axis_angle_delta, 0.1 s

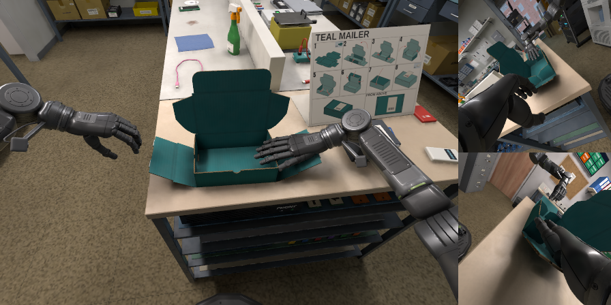R 488 -174 -2, 1 33 -94, -10 94 33, 28, tips 55 104 74, 27 142 98, 4 153 102, -17 145 97, -39 123 85. L 462 279 100, 5 -27 -96, -15 95 -27, 49, tips 15 -15 124, 21 -79 126, 4 -80 125, -12 -80 121, -27 -81 109. Base. Head 0 48. Camera 74 1 542, 66 0 -75, 0 -100 0

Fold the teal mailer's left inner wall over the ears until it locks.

right position: -0.2 0.0 -1.5; rotation: -0.83 0.54 -0.14 3.8; gripper: 2.5; thumb: -0.3 0.1 0.1; index: 0.2 -0.5 0.5; ring: 0.0 0.0 0.0; little: -0.5 -0.7 0.7
left position: 0.1 -0.6 -2.8; rotation: 0.58 0.77 -0.27 0.2; gripper: 4.1; thumb: 0.0 -0.8 -0.1; index: 0.0 0.5 -0.1; middle: 0.0 0.3 0.0; ring: 0.0 0.1 0.0; little: 0.0 0.0 0.0
base: 0.0 0.0 0.0
